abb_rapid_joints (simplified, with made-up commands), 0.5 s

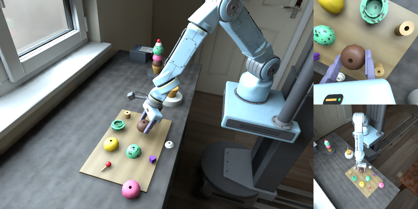R joints -39 44 4 105 -54 6 -126, 512 394 814, 37 28 -88, 60 -80 -1, 55. Torso joints 460. Camera 302 1021 1398, 19 -78 -60, -96 -28 6
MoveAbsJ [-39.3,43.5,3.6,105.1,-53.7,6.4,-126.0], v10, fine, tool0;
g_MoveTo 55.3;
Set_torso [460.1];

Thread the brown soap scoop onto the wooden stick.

MoveAbsJ [-60.1,33.4,-22.6,116.4,-38.1,16.3,-107.0], v300, fine, tool0;
g_MoveTo 52.5;
